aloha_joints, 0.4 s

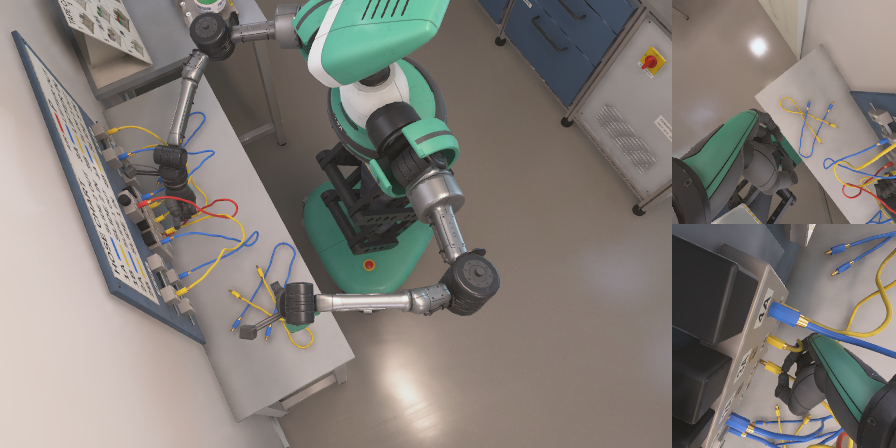R joints 89 34 -95 84 -94 55 -26, 598 -26 915, 32 81 -49, 2 -52 -85, 0, tips 18 39 107, 19 54 109, 7 46 63, -11 43 55, -22 42 51. L joints 140 78 -116 102 -67 98 -63, 434 324 1122, 5 -76 -64, 0 -64 76, 15, tips 18 -26 107, 17 -68 108, 7 -44 74, -10 -40 66, -21 -39 59. Torso joints 267. Base. Camera 428 619 2209, -15 -33 -93, -88 47 -2
[2.444, 1.368, -2.032, 1.780, -1.173, 1.702, -1.093, 0.15, 0.018, -0.026, 0.107, 0.017, -0.068, 0.108, 0.007, -0.044, 0.074, -0.010, -0.040, 0.066, -0.021, -0.039, 0.059, 1.552, 0.590, -1.662, 1.469, -1.645, 0.964, -0.453, 0.00, 0.018, 0.039, 0.107, 0.019, 0.054, 0.109, 0.007, 0.046, 0.063, -0.011, 0.043, 0.055, -0.022, 0.042, 0.051, 0.267, 0.000, 0.000, 0.000]

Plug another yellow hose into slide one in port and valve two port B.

[2.443, 1.367, -2.033, 1.778, -1.173, 1.701, -1.094, 0.15, 0.018, -0.026, 0.107, 0.017, -0.068, 0.108, 0.007, -0.044, 0.074, -0.010, -0.040, 0.065, -0.021, -0.039, 0.059, 1.564, 0.585, -1.660, 1.466, -1.646, 0.978, -0.458, 0.00, 0.021, 0.060, 0.091, 0.024, 0.033, 0.092, 0.007, 0.046, 0.063, -0.011, 0.044, 0.055, -0.021, 0.042, 0.051, 0.267, 0.000, 0.000, 0.000]
